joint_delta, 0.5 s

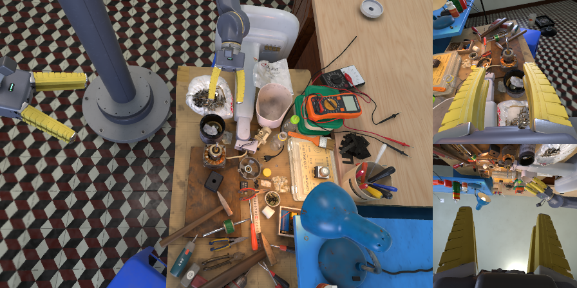R joints 28 84 -56 129 31 -13 -131, 503 -330 394, 70 56 -44, -61 79 4, 110. L joints 34 24 -53 81 -117 31 -42, 679 10 193, 50 -74 -44, -83 -56 0, 71. Camera 894 -395 952, -17 33 -93, 78 62 7

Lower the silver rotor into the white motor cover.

R500500500500500501499500 L521372489322539433439499
